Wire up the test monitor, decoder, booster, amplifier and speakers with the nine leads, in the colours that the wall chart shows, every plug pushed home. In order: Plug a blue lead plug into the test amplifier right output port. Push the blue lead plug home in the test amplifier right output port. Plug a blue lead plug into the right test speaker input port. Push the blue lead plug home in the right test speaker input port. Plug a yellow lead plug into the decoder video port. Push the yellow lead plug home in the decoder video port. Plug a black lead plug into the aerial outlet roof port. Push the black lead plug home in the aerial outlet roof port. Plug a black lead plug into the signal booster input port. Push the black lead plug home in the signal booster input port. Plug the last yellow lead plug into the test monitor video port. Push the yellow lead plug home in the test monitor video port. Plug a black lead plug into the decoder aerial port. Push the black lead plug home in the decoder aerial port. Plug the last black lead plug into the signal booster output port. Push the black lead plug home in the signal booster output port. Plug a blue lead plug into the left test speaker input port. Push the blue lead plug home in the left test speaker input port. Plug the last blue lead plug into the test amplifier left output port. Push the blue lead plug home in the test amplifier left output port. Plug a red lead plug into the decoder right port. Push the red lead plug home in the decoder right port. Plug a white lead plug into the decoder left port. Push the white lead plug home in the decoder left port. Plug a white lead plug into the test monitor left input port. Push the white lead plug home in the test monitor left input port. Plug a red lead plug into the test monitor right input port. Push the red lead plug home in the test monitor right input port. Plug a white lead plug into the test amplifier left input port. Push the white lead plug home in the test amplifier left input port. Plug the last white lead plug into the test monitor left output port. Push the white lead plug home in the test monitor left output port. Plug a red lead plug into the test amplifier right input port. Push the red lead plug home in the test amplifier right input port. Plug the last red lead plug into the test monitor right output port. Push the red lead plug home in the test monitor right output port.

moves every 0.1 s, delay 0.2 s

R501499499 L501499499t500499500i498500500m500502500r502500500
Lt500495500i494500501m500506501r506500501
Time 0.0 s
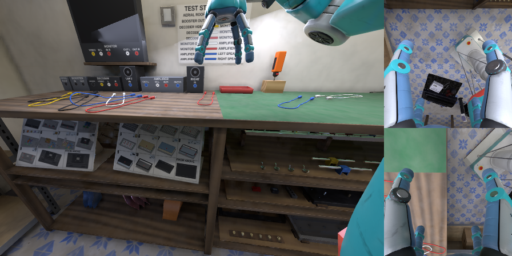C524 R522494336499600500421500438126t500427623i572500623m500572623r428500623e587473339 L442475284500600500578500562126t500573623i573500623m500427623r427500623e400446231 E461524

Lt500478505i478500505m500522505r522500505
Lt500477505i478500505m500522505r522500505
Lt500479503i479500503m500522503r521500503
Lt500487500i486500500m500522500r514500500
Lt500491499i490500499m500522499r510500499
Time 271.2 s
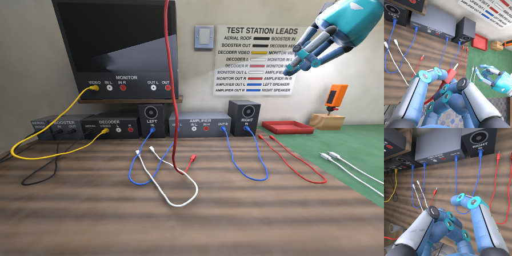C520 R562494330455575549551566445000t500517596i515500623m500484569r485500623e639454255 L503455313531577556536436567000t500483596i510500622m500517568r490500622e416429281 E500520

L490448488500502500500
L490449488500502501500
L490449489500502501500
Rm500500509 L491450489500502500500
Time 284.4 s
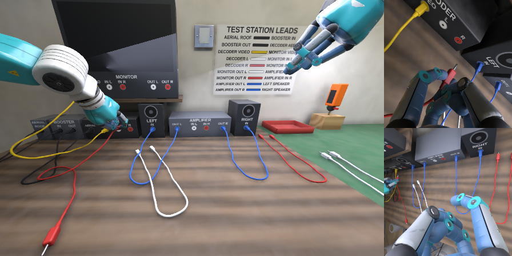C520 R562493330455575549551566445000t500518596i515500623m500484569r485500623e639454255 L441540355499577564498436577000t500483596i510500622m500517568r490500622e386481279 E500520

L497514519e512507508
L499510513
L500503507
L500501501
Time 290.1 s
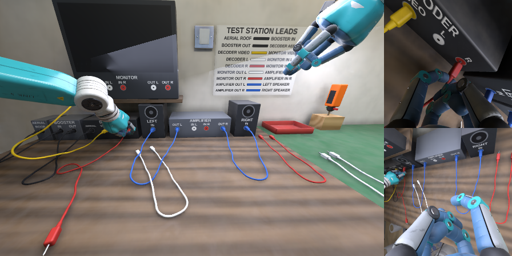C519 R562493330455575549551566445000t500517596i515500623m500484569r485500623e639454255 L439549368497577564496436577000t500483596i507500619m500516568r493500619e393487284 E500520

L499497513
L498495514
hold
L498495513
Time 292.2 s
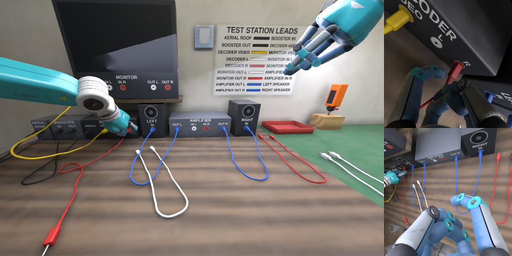C520 R562493330455575549551566445000t500517596i515500623m500484569r485500623e639454255 L439549369497577564496436576000t500482596i515500621m500516568r485500622e394488284 E500520

hold
Lr489500500
hold
Lr486500501
Lr484500502
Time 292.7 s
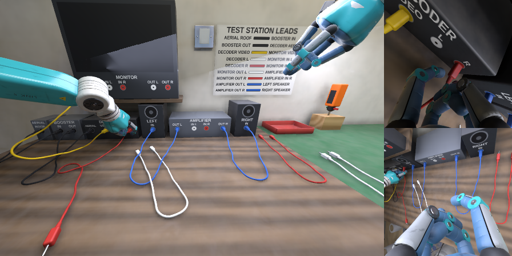C520 R562493330455575549551566445000t500517596i515500623m500484568r485500623e639454255 L439549369497577564496436576000t500483596i515500623m500516568r478500623e394488284 E500520

Lr484500501
Lr484500500
Lr485500499
Lr488500499
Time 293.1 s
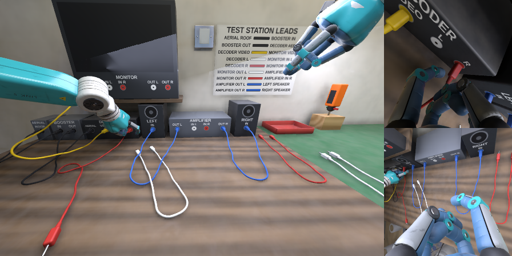C520 R562493330455575549551566445000t500517596i515500623m500484569r485500623e639454255 L439549369497577564496436576000t500483596i515500623m500516568r461500625e394488284 E500520

hold
hold
L500485487494500502500e498485501
L502474474488499504500e495473500
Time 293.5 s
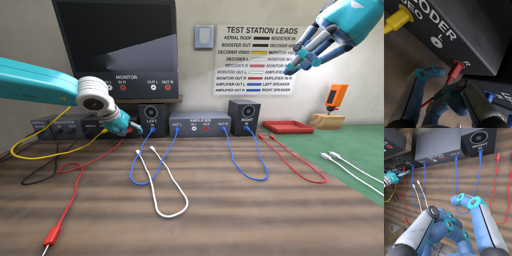C520 R562493330455575549551566445000t500518596i515500623m500484568r485500623e639454255 L439549369497577564496436576000t500483596i515500623m500516568r449500624e394488284 E500520

L507475465486499505500
L512486458484499505500
L516493456483499505500
L518498455484499505500
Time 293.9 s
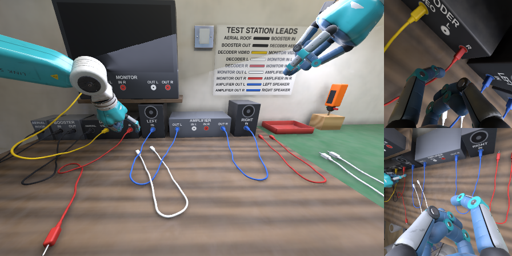C520 R562493330455575549551566445000t500517596i515500623m500484569r485500623e639454255 L441542355491587548499451587000t500483596i515500623m500516568r449500624e392478284 E500520

L520501454487499505500
L519503455490499504500
L517509459e505501503
L514515464
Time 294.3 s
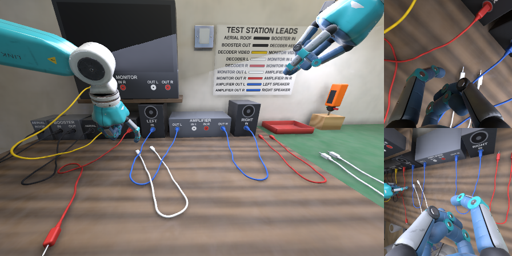C520 R562493330455575549551566445000t500518596i515500623m500484568r485500623e639454255 L449542335484594531500469595000t500483596i515500623m500516568r449500624e395477286 E500520

L510518475
L506519485
L503516494
L501513498
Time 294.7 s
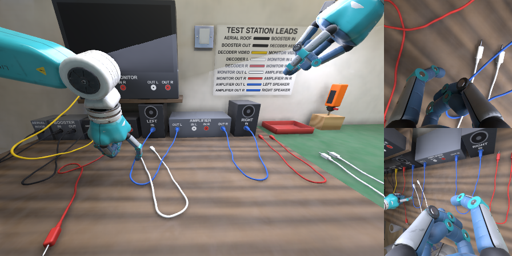C520 R562493330455575549551566445000t500517596i515500623m500484568r485500623e639454255 L454550324484594529500470595000t500483596i515500623m500516568r449500624e397480287 E500520

L500509499
L499506499
L497502502
L494500504
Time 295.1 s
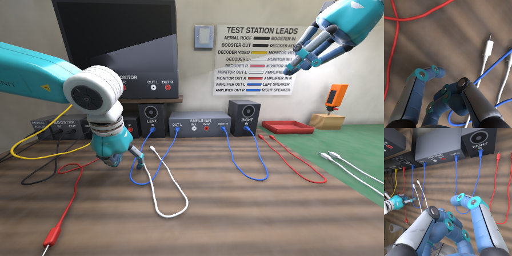C520 R562493330455575549551566445000t500517596i515500623m500484569r485500623e639454255 L454555324484594529500471596000t500483596i515500623m500516568r449500624e397483287 E500520

L490499506r500500499
L488499507
L488499508r502500499
L489499508r501500500
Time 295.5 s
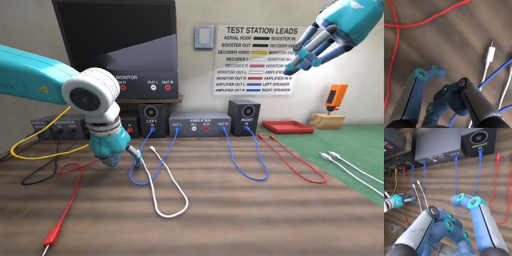C520 R562493330455575549551566445000t500518596i515500623m500484568r485500623e639454255 L450555326484594529500471596000t500483596i515500623m500516568r448500623e395483285 E500520

L488499508r501500501
L488499509r500500501
L489499509r500500502
L489499509
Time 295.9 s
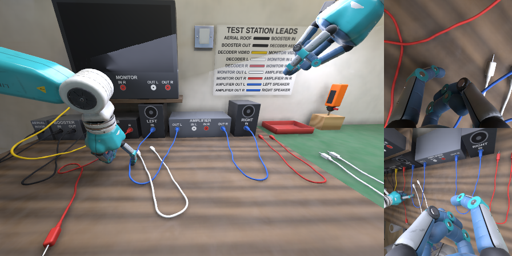C520 R562493330455575549551566445000t500517596i515500623m500484569r485500623e639454255 L445555330484594529500470596000t500482596i515500623m500516568r449500623e392482284 E500520

L488499510
L488500510r503500501
L489500510r505500500
L490500509r506500498
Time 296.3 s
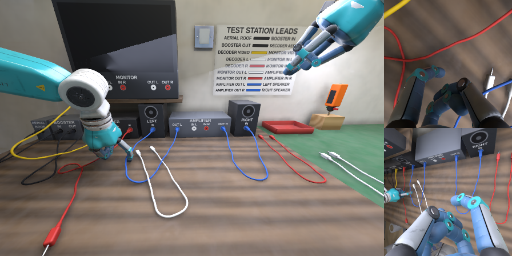C520 R562493330455575549551566445000t500518596i515500623m500484568r485500623e639454255 L441555335485594529500470596000t500483596i515500623m500516568r447500624e391482283 E500520

L490500508
L492498507r502500497
L495491504r498500499
L500483501r496500501
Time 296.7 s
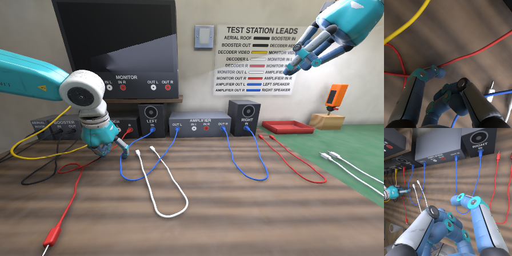C520 R562493330455575549551566445000t500517596i515500623m500484568r485500623e639454255 L437555338484594529500471596000t500483596i515500623m500516568r453500622e390482282 E500520

L507479499
L514480499502498499500
L519488498505493498500
L522497498509488498500e514502509
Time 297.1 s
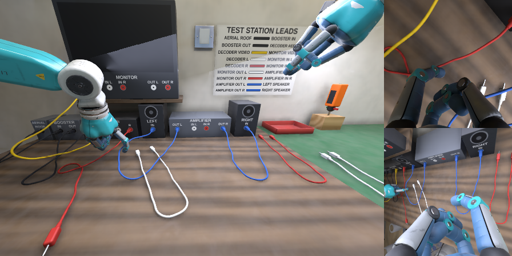C520 R562493330455575549551566445000t500517596i515500623m500484569r485500623e639454255 L439548339485594530499469595000t500483596i515500623m500516568r449500623e391479283 E500520

L523501497511486498500
L523502497511485498500
L522503497511485499500
L522502498512486500500
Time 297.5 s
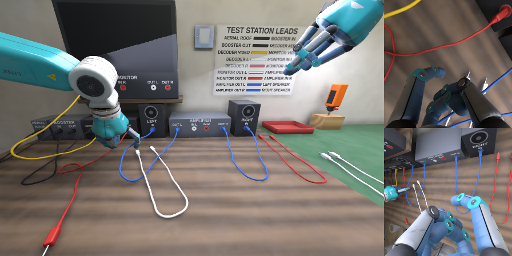C520 R562493330455575549551566445000t500518596i515500623m500484568r485500623e639454255 L449548338480590540480457588000t500483596i515500623m500516568r449500623e397481287 E500520

L523502498512486500500
L523502497511486501500
L522502497511486502500
L520502498510488502500
